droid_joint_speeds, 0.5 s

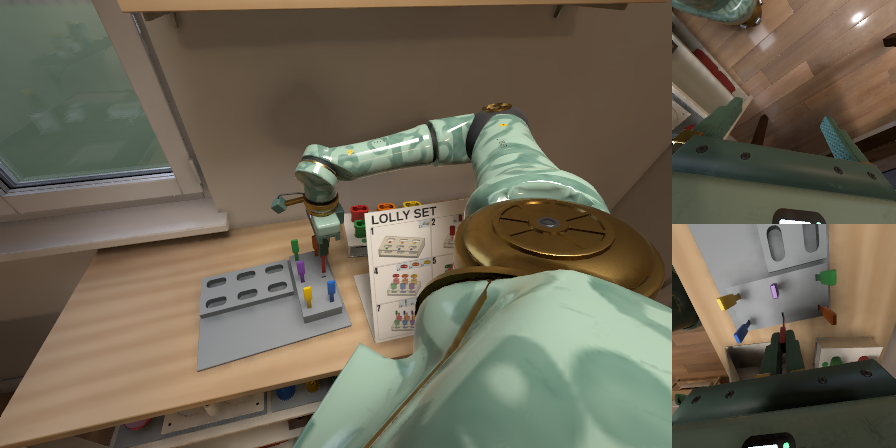R joints 80 79 -92 116 -126 90 -43, 375 -394 948, 0 1 -100, 80 -59 -1, 7. L joints 10 71 -38 105 83 -78 51, 323 430 799, 0 0 -100, 0 100 0, 110. Torso joints 373. Base. Head -54 43. Camera 102 -67 1415, 43 -60 -68, -81 -58 0

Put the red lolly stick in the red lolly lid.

[0.25, 0.19, 0.20, -0.29, 0.06, 0.48, -0.58, 1.00, 0.00, 0.00, 0.00, 0.00, 0.00, 0.00, 0.00, 0.00, 0.000, 0.000, 0.000, 0.000, 0.00, 0.00]
